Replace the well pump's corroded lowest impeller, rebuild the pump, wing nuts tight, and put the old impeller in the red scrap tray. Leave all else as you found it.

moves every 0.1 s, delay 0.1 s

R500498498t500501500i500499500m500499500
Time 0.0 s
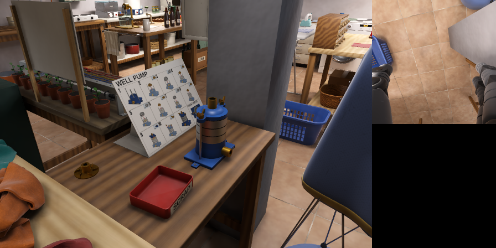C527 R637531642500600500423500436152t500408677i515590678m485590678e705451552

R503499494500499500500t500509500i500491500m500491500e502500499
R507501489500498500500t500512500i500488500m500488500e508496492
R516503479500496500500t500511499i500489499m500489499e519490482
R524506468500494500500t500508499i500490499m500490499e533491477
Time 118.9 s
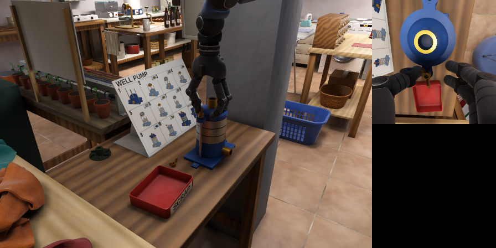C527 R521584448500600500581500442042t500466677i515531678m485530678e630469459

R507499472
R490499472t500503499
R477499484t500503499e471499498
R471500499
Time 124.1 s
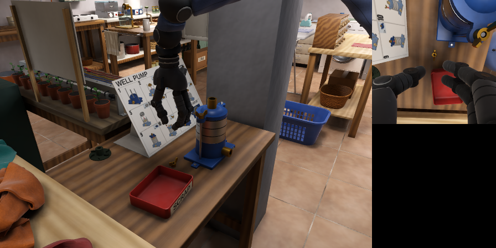C527 R488595442501600500581499442030t500473677i515526679m485526678e593474456

R501538499
R502537499
R502536499
R501528499
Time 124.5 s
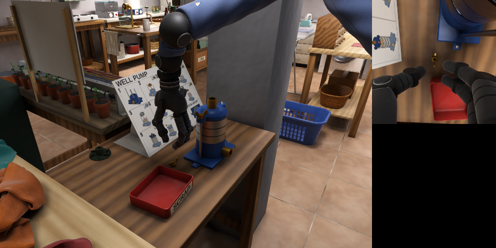C527 R488610442501600500581499442030t500473677i515526679m485526678e590481460

R501519499
R501508499
hold
R501498500
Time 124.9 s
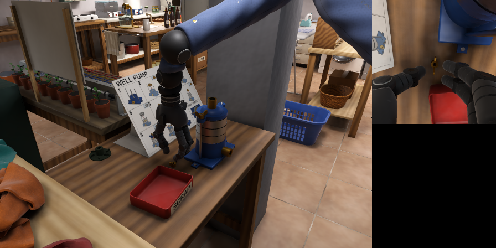C527 R488620442500600500581500442030t500473677i515526679m485526678e587486462

hold
R501499500
R501505500500501500500
R500512500500502500500
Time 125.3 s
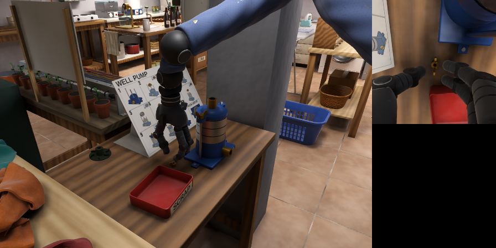C527 R488620442500600500581500442030t500473677i515526679m485526678e587487462

R500517500
R501518499
R502514499
R501508499
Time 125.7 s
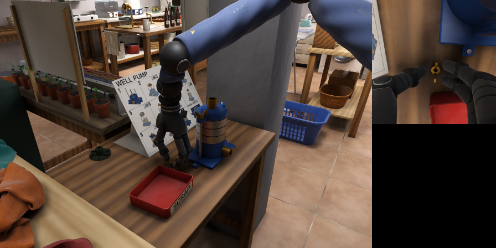C527 R488628442500600500580499441030t500473677i515526679m485526678e585491464

R501503499
hold
Ri500500499
Rt500505500i500495500m500497501
Rm500496501
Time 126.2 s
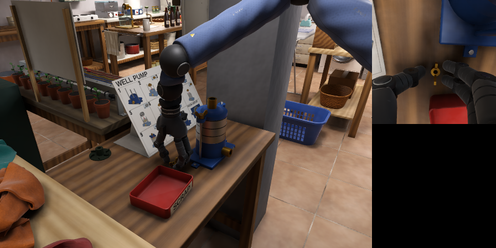C527 R488630442500600500580500441030t500473677i515526678m485526678e584492464

Rt500505500i500495500m500496500
R502500499t500506500i500494500m500494500
Rt500506500m500494500
Rt500506500i500495500m500495500
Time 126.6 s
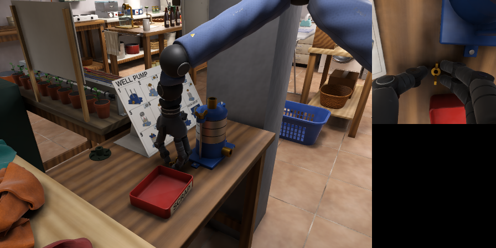C527 R488630442500600500580500441018t500479677i515519678m485520678e584492464

Rt500506500i500494500m500494500
Rt500506500i500494500m500494500
Rt500506500i500494500m500494500
Rt500503499i500498499m500499499
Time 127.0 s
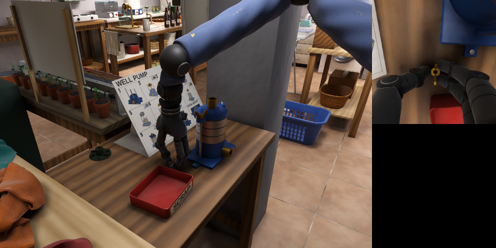C527 R488629442500600500580500441008t500483678i515514679m485514679e585492464

Rt500506497i500496498m500497498
Rt500509496i500494497m500495497
Rt500511495i500492496m500493497
Rt500510496i500492497
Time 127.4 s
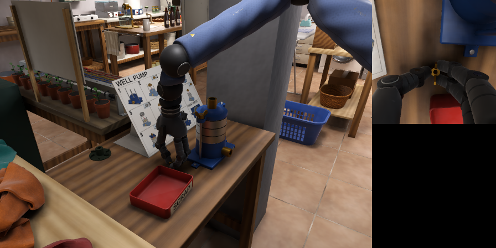C527 R488630442500600500580500441007t500484677i515513678m485514678e584492464

hold
hold
R502492499
R502482499
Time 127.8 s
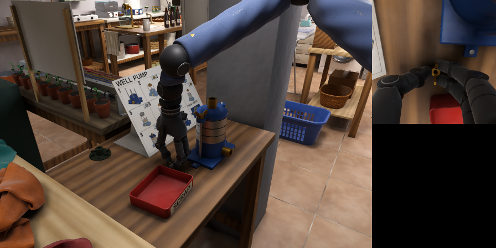C527 R488629442500600500580500441006t500485677i515514678m485514678e585492464

R501468499
R501458499e508479490
R502455499
R501455500
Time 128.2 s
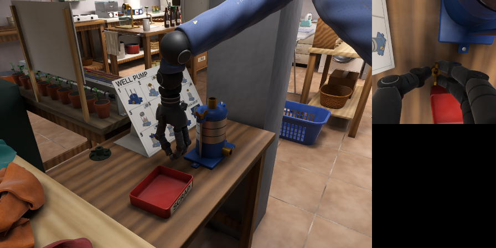C527 R488616442500600500580500441006t500485677i515514678m485514678e590483461

R501455500
R501455500
R502455500
R503454501500499500500
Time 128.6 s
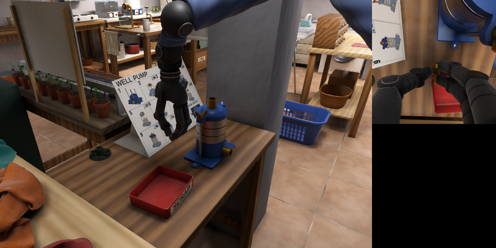C527 R488597443500600500580500441006t500485677i515514678m485514678e595473456

R512455507500495500500
R522458514500489499500
R530464520500485499500
R534472523500483500500
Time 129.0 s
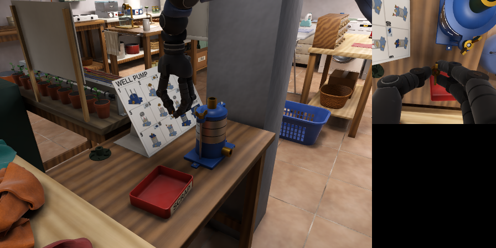C527 R493580446500600500585500448006t500485677i515514678m485514678e603466452

R536481524501482500500
R536486525501482499500
R535490525500482499500e528503507
R536494525500481500500e529508511
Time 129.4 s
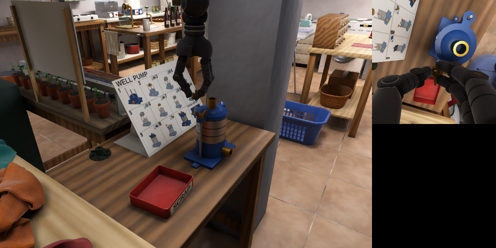C527 R510570458500600500597500475006t500485677i515514678m485514678e623461451

R537500525501481500500e527503505
R537503524501482499500e524498499
R535509523501483499500
R532514523501484499500e521510509
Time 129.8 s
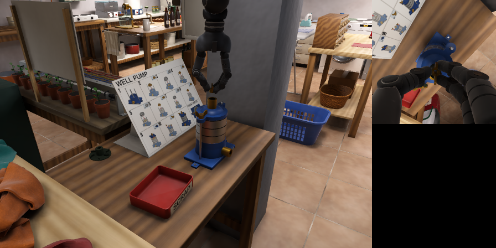C527 R525571469500600500600500503006t500485677i515514678m485514678e636461452

R525515517500487500500e517520518
R515513510500492500500e509517515
R507506504e501508506
R502500499e496503502
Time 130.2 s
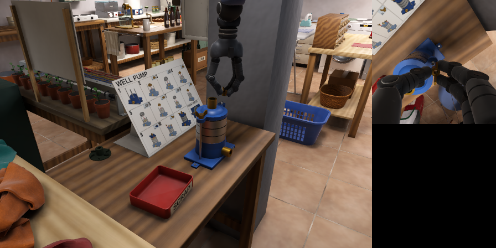C527 R534577476499600499598501519006t500485677i515514678m485514678e642466456

R501498498501500499500
hold
hold
R499501499
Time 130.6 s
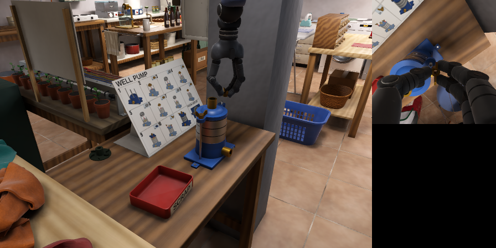C527 R535578476500600500598500520006t500485677i515514678m485514678e642466456

R498502499
R498503499
R498503498
R498503498
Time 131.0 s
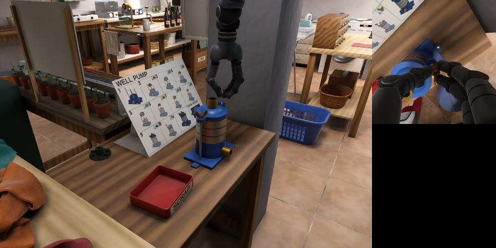C527 R533580476501600500598499520006t500485677i515514678m485514678e640467457

R498503499500500501500
R498503499
R499503499
R500504499
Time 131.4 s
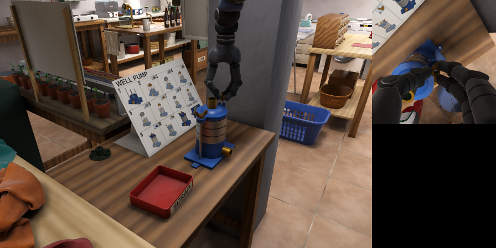C527 R532582476500600500598500520006t500485677i515514678m485514678e640468458

R501504499
R502504499t500509497i500491497
R502503499
R501501499
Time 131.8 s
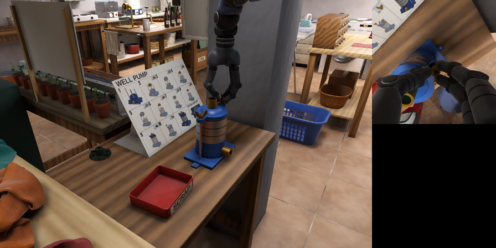C527 R532584476500600500598500520006t500484677i515513678m485513678e639469459

hold
hold
R502500499500521500500t500512495i500490496m500492497
R502500500499541500500t500521490i500484492m500486494
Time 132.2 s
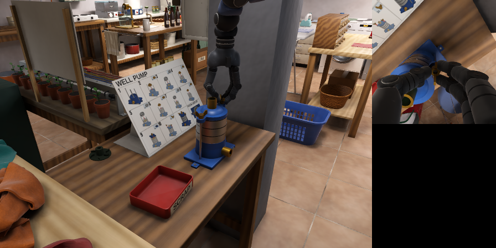C527 R532584476500600500600500508006t500484677i515512678m485513678e640470460

R502500500499548500500t500528485i500479489m500480491
R502501500500549499500t500527487i500480491m500481492
R502500500500537499500t500513495i500491497m500491497
R502500499500517500500t500499500i500501500m500501500e497501501
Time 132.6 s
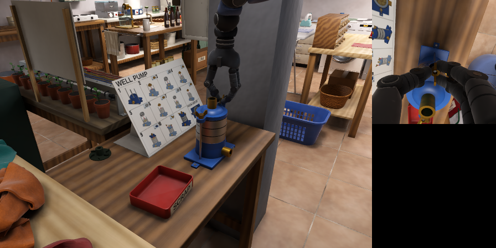C527 R532585476500600500584500445005t500484677i515511677m485513677e641476464

R502499499t500498500i500502500m500502500e496492494
Rt500497500i500503500m500503500e495490493
R505497501t500497500i500504500m500504500
R511495503t500493499i500510500m500509500
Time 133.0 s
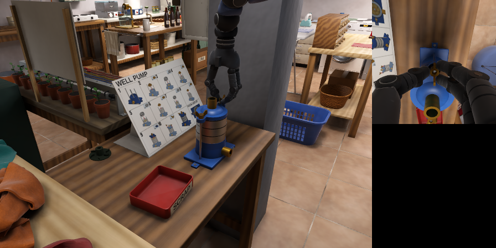C527 R532585476500600500581500442011t500481677i515514678m485515678e640473462

R521495502t500485499i500516500m500514500
R530496497t500486499
R528497486t500494500
R518498475t500501500
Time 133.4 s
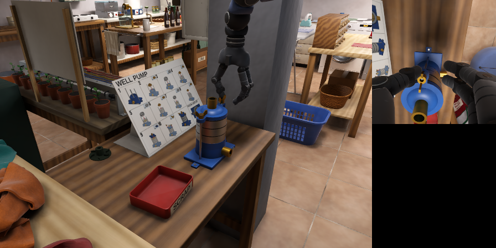C527 R542584476499600500582500442042t500464677i515528678m485528678e648471460

R501499472t500505499m500502500
R483500475t500505499
R473500488
R471500505t500501500
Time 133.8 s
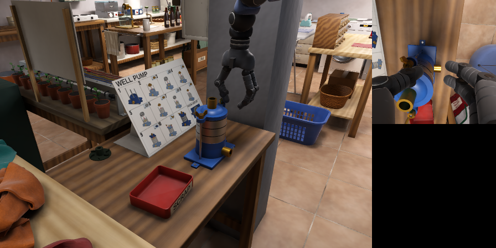C527 R539583466500600500581500442037t500471676i515530678m485531678e647472460

R481499520
R497500528t500497501
R515499524t500496501
R529498511t500497501
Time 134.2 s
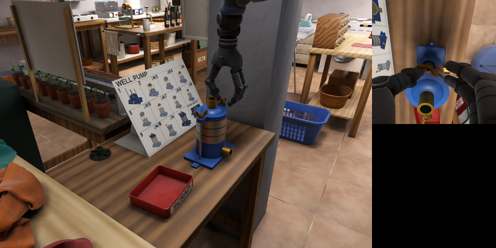C527 R535584475500600499582499442039t500469676i515530678m485531678e642472461

R529497494t500499501
R521498478
R505499472t500503500
R487499473t500504499
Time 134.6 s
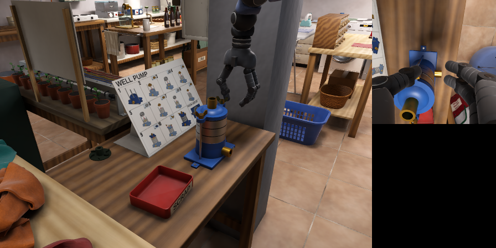C527 R545584471499600500581501442043t500465678i515530678m485531678e653471459

R474499485t500503499
R470500502
R479500518
R494500527
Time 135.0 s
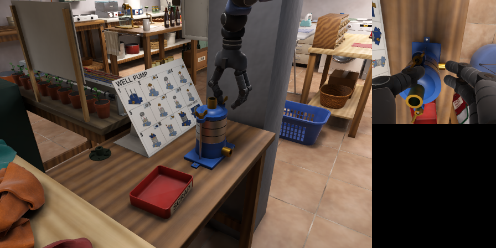C527 R534584470500600500581500442037t500471676i515530678m485531678e643472461

R512499525t500497501
R526498515t500497501
R530498498
R524498481
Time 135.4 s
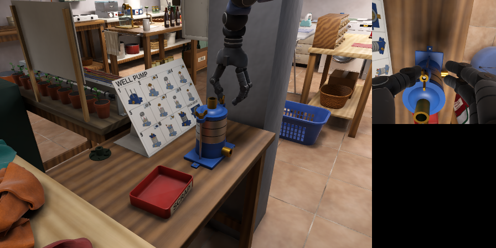C527 R542584476499600499582500442043t500465678i515530678m485531678e650472460

R509498473
R491499472t500504499
R476500482t500503499
R469500498
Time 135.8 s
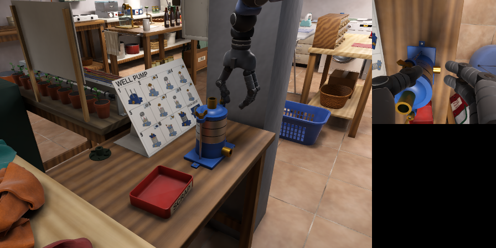C527 R540584466500600500581501442038t500470676i515530678m485531678e649472460

R476500514
R490500526
R508499526t500497500
R524498518t500497500
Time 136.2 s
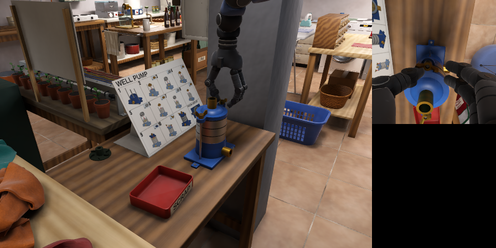C527 R535585475500600499582499442039t500469676i515530678m485531678e643472461

R530497502t500498500
R527498484
R513499474t500502500
R495499471
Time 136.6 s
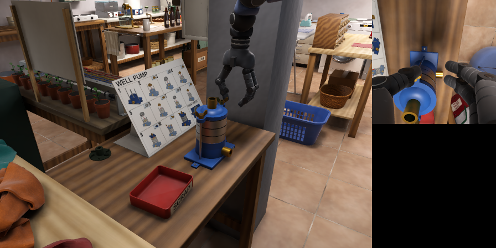C527 R545584471499600500581501442043t500465677i515530678m485531678e653471459

R479499479t500503500
R470500494t500502500
R474500511
R486500525
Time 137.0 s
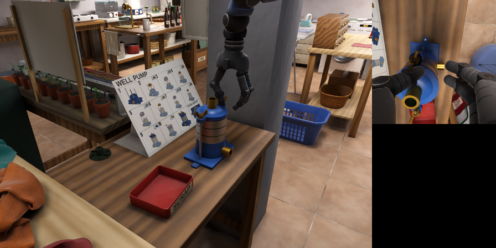C527 R535584468500600500581500442037t500471676i515530678m485531678e643472461

R504499527t500497501
R521498521t500498501
R517499511501497500500i500496500m500496500
R499500502501493500500
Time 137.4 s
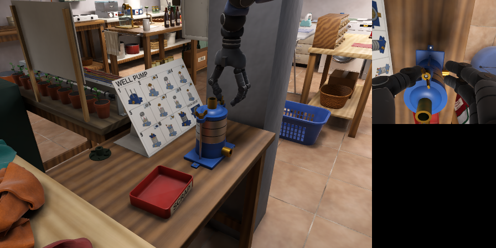C527 R539585477500600499583500444041t500467677i515530678m485530678e646472460

R485502497501490500500m500496500
R484502496500488500500t500506499
R489501497500488500500t500514496i500492498m500492498
R494499498500489500500t500503500i500499501m500499501
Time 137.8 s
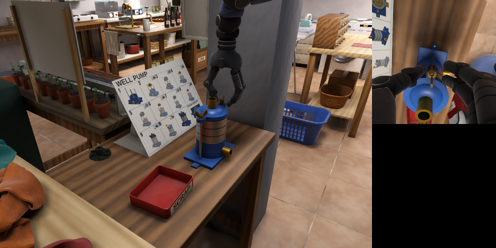C527 R533586476500600500591499458028t500474676i515525677m485525677e640471460

R498498498501492501500t500507498i500494499m500494499
Rt500496501i500503501m500503501
Rt500497501
R501499500500500500500t500497502i500501501m500501501
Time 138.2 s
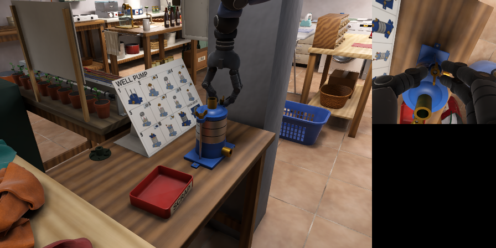C527 R532586476500600500594500465027t500475676i515524678m485524678e639470460

Rt500503501i500496501m500496501
R501498499m500495500
Rt500505500i500495500m500494500
Rt500505500i500494500m500494500
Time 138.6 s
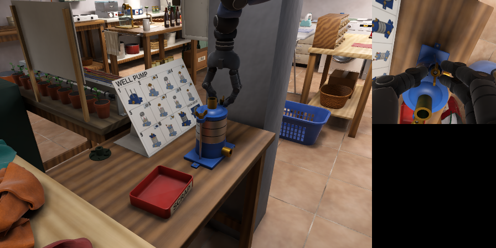C527 R532586476500600500594500465020t500478677i515520678m485520678e639470460

Rt500505500i500494500m500495500
Rt500505500i500494500m500494500
Rt500505500i500494500m500494500
Rt500501500i500499500m500499500
